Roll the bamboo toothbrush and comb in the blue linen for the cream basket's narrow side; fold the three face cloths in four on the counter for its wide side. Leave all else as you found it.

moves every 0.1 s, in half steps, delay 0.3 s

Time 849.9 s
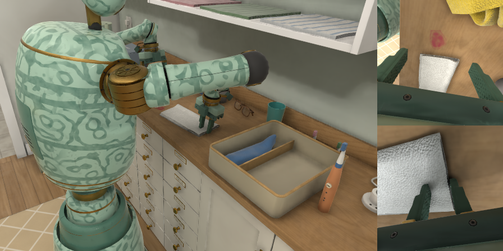C530 R526653501489599510568515429028e548565434 L472623561514597480577502564100e398596588

R494504504502500501496
R494506504
R495504503500500500494
R495504503
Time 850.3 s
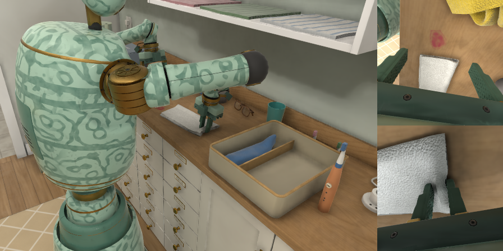C530 R525653502489599511568515429018e548566434 L472623561514597480577502564100e398596588

R495506503500500500496
R494504504
R494504504500500500496
R494506504
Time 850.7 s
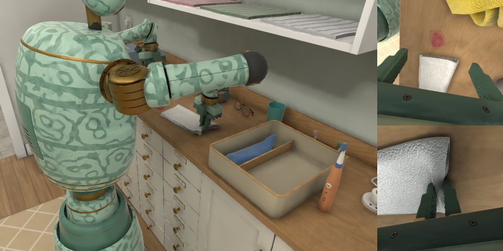C530 R525653503489599511568515429010e548566435 L472623561514597480577502564100e398596588

R494504504
hold
R497506503
hold
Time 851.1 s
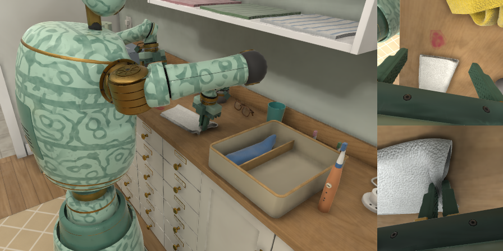C530 R524653504490599511568515429008e548566436 L472623561514597480577502564100e398596588

hold
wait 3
R497496503
R494486504501502503500
R492480506
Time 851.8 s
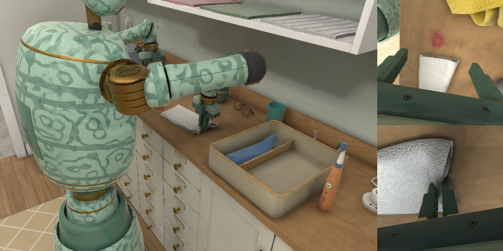C530 R523653504490599511568515429008e547566436 L472623561514597480577502564100e398596588

R492478506502500501500
R491476508
R490474511
R485470514
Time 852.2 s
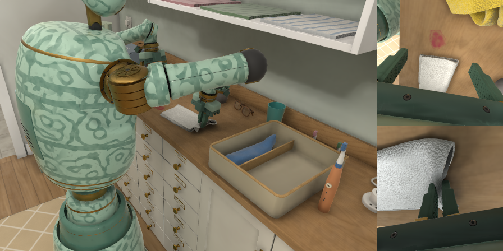C530 R522649505488599512568517428008e547564436 L472623561514597480577502564100e398596588

R482470515498500499500
R479470519497500497500
R478470522495500496500
R475472526494500494500
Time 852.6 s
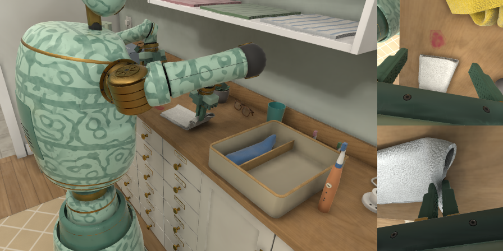C530 R519642508489599512568516428008e546560438 L472623561514597480577502564100e398596588

R472474529492500493500
R470478528492500493500
R470480528492500491500
R470486528492500491500
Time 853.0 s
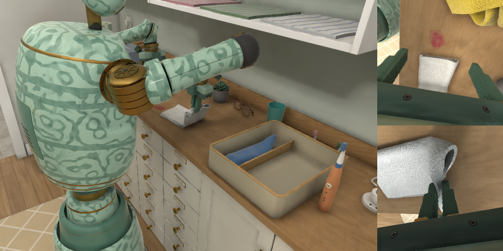C530 R514635514493599507568510428008e542555447 L472623561514597480577502564100e398596588

R472492529492500493500
R475498526492500493500
R478502522492500491500
R479506520494500492500
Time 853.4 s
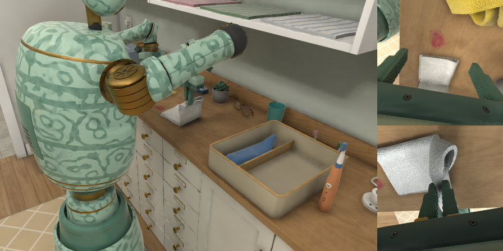C530 R508632520498600501569502427008e535552457 L472623561514597481577502564100e398596588

R480508517494500494500
R482510515494500494500
R485510514496500494500
hold
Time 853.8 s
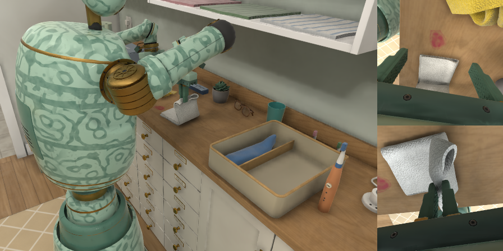C530 R504632525503600497569495427008e529552463 L472623561514597481577502564100e399596588

hold
R500502500
hold
R498502499
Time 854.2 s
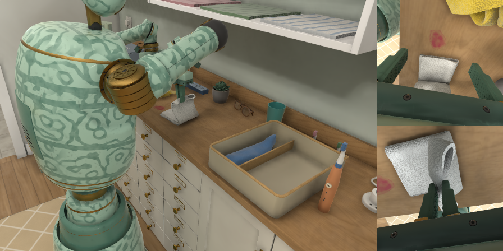C530 R502633527506600494568491428008e525553468 L472623561514597480577502564100e398596588

hold
hold
R497504503496500499500 L490496511502500501500
R491508508495500496500 L479492527503500503500
R486512512494500494500 L471488539505500504500
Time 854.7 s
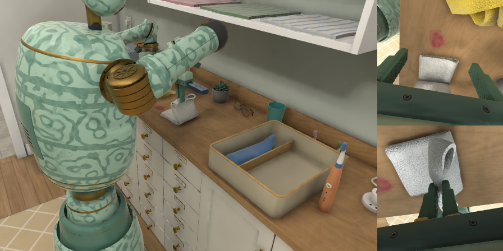C530 R502633527506600494569492428008e525553468 L472623561514597480577502564100e398596588

R485514514492500493500 L466484546507500504500
R485516514492500491500 L463480551507500504500
R484518516492500491500 L458478558509500505500
R482520517490500491500 L457478562509500505500
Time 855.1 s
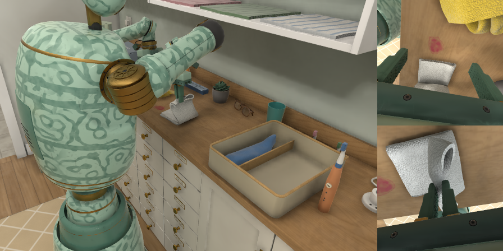C530 R500635529509599490568487428008e519554474 L467621567512598483576502564100e393591588

R481524519489500488500e455528534 L455478561508500507500
R481528519489500488500e460544531 L459480554508500507500
R482526517489498490500e476572522 L466484546507500504500
R486520512492498491500e493582510 L477490532505500504500
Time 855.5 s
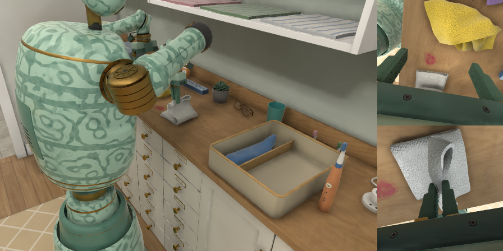C530 R496639533516597483567477429008e510559481 L459616580508599489576501565100e385585588

R491518508496500494500e499580502 L484494522
R496516505497498495500e497588497 L487496515504500501500
R497514501499502497500e494586494 L488496511
R498510499499504497500e490550497 L494498506
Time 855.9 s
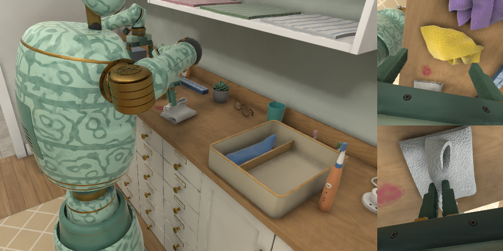C530 R493643536522595477566468432008e507577484 L452612589505600493576501565100e381582587

hold
L500504500499500502500
hold
hold
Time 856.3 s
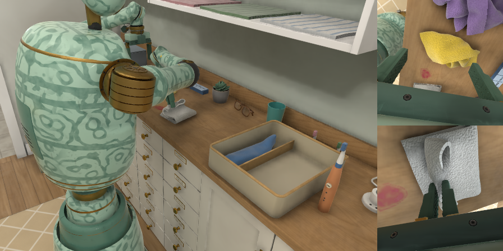C530 R492645537523594475565466431008e506589483 L450611591505600495576500565100e380581587

hold
R501502498
hold
L497504497
hold
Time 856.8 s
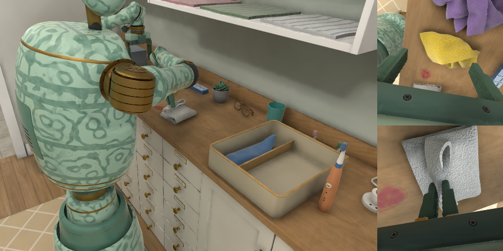C530 R492645537523594475565466432008e506589483 L451611591504600494576501565100e381581587

L498502499
hold
hold
R497506501503500503500
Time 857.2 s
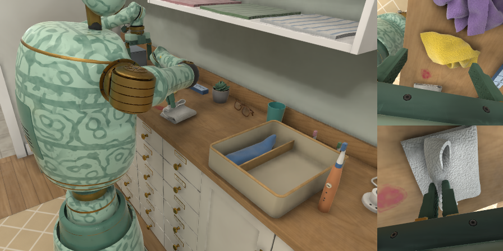C530 R492646537523594475565466432008e506589483 L450611591504600494576501565100e380581587

R496512505510500509497
R494512506513500513500e526506483
R494510506515500513520e528502484
R491506510515500513500e526500485
R487504513515500513526e521500488
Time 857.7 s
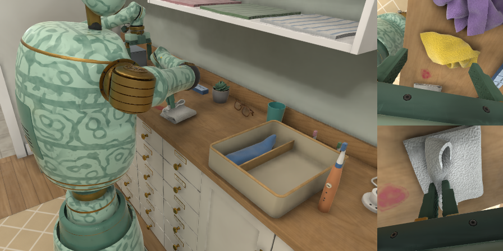C530 R492647538520595478566470431007e507591482 L450611591504600494576501565100e381581587

R483502520516500516500e516500490
R476502524517500518503e513500492
R473502525519500519500e513502492
R475502526520500517500e514506490
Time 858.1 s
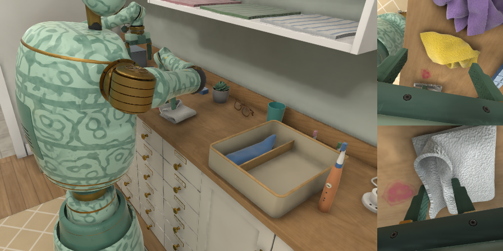C530 R489648540509599490568486428037e513592479 L450611591504600494576501565100e381581587

R481492521517500514500e511502491
R485480514513500513505
R491470508510500509500
R495468503506500506500
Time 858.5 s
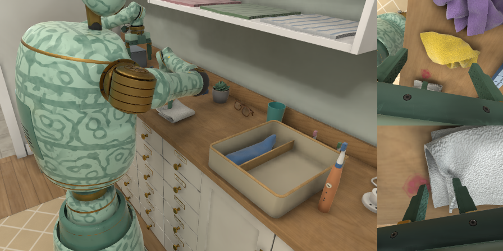C530 R484648545498600502569503427040e514593478 L450611591504600494576501565100e381581587

R497470501
R501472498502500501503
R504476495500500500500
R507478492
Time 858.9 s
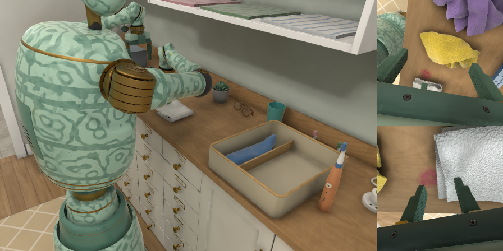C530 R482641547490599510568514428045e517592476 L450611591504600494576501565100e381581587

R507482492
R507484492
R507486492
R507488492500500500503
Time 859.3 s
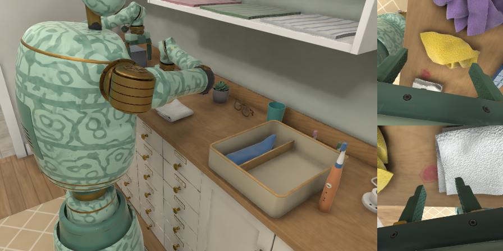C530 R483635546490599510568514428048e519589475 L450611591504600494576501565100e381581587

R504492493
hold
hold
hold
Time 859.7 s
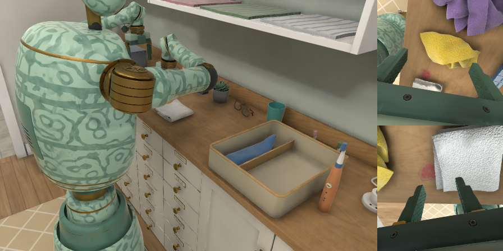C530 R485632545490599510568514428051e521587474 L450611591504600494576501565100e381581587

hold
R513496485502500501500 L505506491500494500497
R527490469505502504500 L511508485500486500500
R538486460506502506500 L514508482498484499497
R542486455506502506500 L515508480498482499494
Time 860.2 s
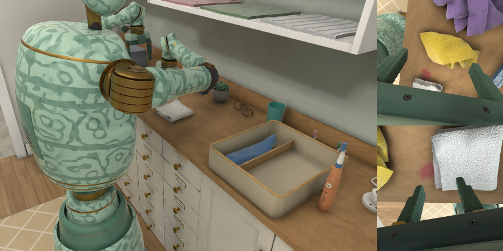C530 R485632544490599510568514428051e522587473 L450611591504600494576501565100e381582587

R544484449506504506500 L515510480497482501500
R550484443506504506500 L516510478497482501496
R558484432508504509500 L518510476497478501500
R560486425510504509503e549516408 L519510475497476501495
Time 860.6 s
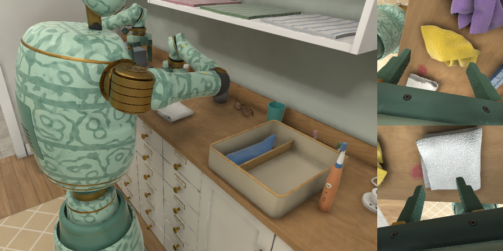C530 R493628536486598516566521428051e534589461 L454613587505600494567501574091e383582588

R562490419510504509500e542522396 L519512473496476499500
R561494417511504512505 L521514473496474499495
R559494416513504513500 L524516472496470501500
R556496419513502511505 L524514470495470503495
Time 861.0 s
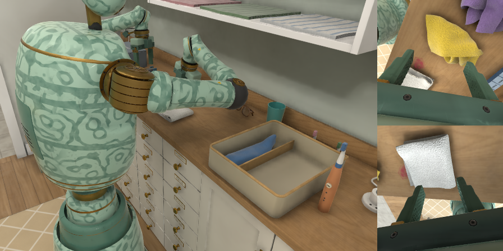C530 R506624521481595523562530427054e544593441 L458614582505600493554503584082e387583588

R552498424511502510500 L524516470493470502500
R548500429510504509503 L527516469493466502495
R543500438510502509500 L527516469493466502500
R538500447508502507503 L526516471493466502495e527510502
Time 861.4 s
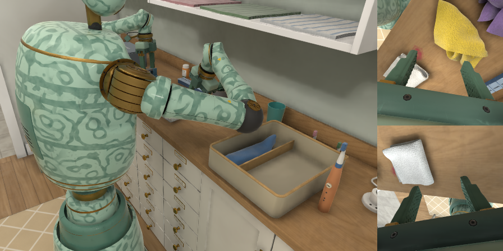C530 R518623503474591533557542430064e548598415 L463617576506599491534507594072e391584589

R532500454506502506500 L527518469493466502500
R527500462506502506500 L526518471493466502495
R516502478 L528518471494466500500
R505502491 L526520473494466500495
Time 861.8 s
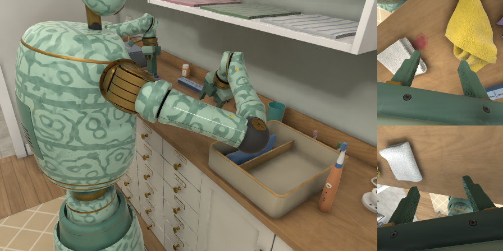C530 R527622490470586540553550432070e546599398 L469620569507599487508512599062e398587589

L525522474493466502500
L525522474493468502496
L523522476494472500500
L520522477494474500496
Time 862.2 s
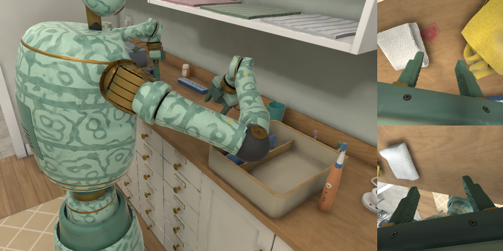C530 R530622486468585542551553433070e545599394 L475624563510598485482517597052e403589589

L518524478496474501500
L517524480496476501497
L516526482496478501500
L516526484496480501500
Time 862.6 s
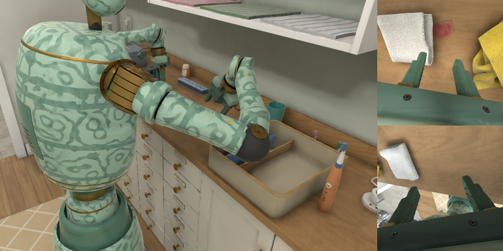C530 R530622486468585542551553432070e545599394 L480629558512598483461521590044e407591589

L513524485497482501500
L513524487497484501495
L511524487497484501500
L511520487496486499500
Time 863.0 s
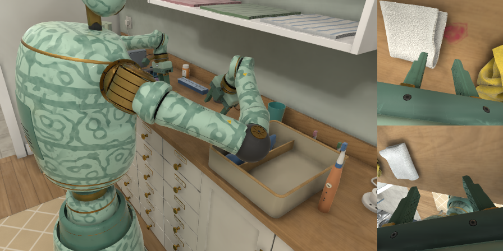C530 R530622486468585542551553432070e545599394 L484634554514597482447523581041e409594588

L507512492498490499500
L501506498
hold
hold
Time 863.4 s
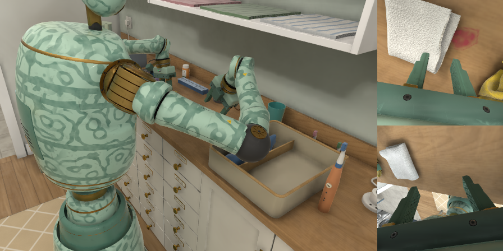C530 R530622486468585542551553432070e545599394 L486638552516597482438524575036e411596587

hold
hold
hold
L500500500
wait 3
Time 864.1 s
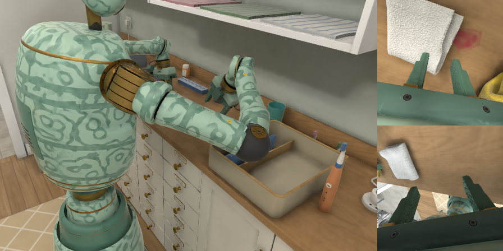C530 R530622486468585542551553432070e545599394 L486638552516597482437524574036e411596587

L497510497498502499500e496508499
L493518496499502497497
L490524493499504497500
L487528489497504497497
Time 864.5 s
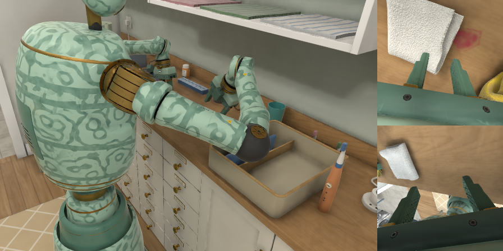C530 R530622486468585542551553432070e545599394 L486638552516597482437524574036e411596587

L486530491497504497500
L486530491497504497500
L488524492496504499500
L492518493
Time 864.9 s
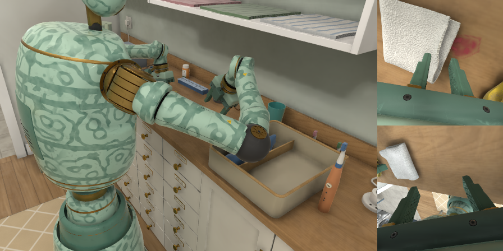C530 R530622486468585542551553432070e545599394 L484644550517596479440527576030e407601586

L495512496
hold
hold
hold
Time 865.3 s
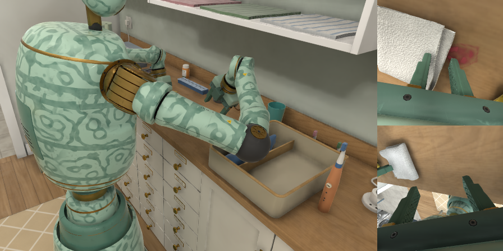C530 R530622486468585542551553432070e545599394 L482648548517596477442529576030e405603585

L501504496502500501503
L504506495504500501506
L506506496505500504500
L506506496
L504504495502500501500
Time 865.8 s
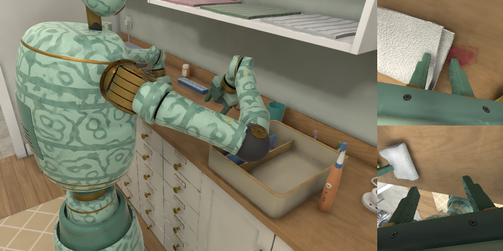C530 R530622486468585542551553432070e545599394 L482649548517596478442528576036e406603585

L499502497502500501500
L498502499
hold
hold
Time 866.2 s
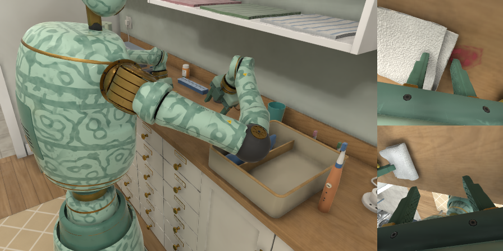C530 R530622486468585542551553432070e545599394 L483649547515597480441525577036e408603585

L500506500
L500508500
L499510497
L499512497
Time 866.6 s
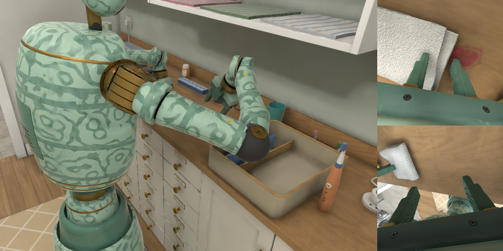C530 R530622486468585542551553432070e545599394 L483649547515597480441525577036e408603585

L500512500
L500510500
L500502500
hold
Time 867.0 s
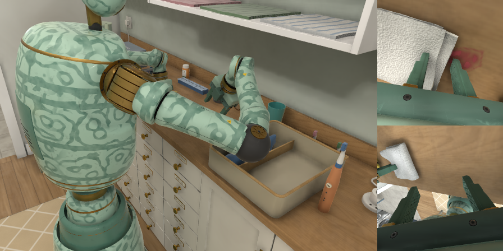C530 R530622486468585542551553432070e545599394 L483651547515597480441525577036e408604585

hold
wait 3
L500504500500500500495
L501504498
L501504498500500500495
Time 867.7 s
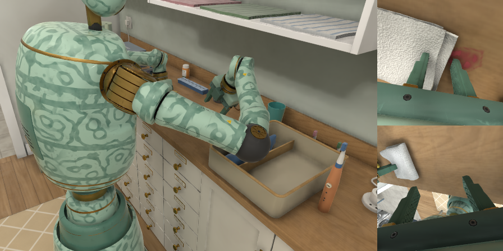C530 R530622486468585542551553432070e545599394 L483651547515597480441525577036e408604585

L501502496502500501492
L503502497502500501490
L504504495500500500496
L503504497
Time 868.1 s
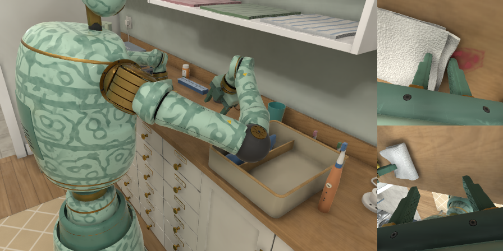C530 R530622486468585542551553432070e545599394 L483651547516597480441525577024e408604585

L504502495500500500494
L504502495502500501490
L502502494
L502502494500500500490
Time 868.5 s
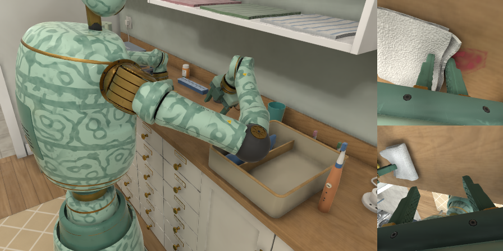C530 R530622486468585542551553432070e545599394 L484650546516597480441525577019e410604584

L504504495
L504504495500500500495
L501502496500500500495
L501506498
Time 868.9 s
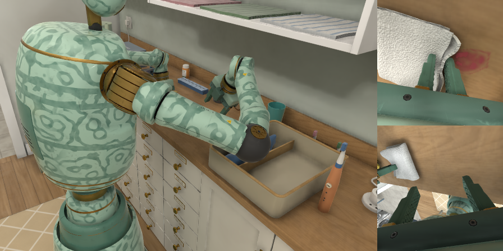C530 R530622486468585542551553432070e545599394 L485650545515597480441525577010e411604584

L501506498
hold
L498506499500500500490
hold
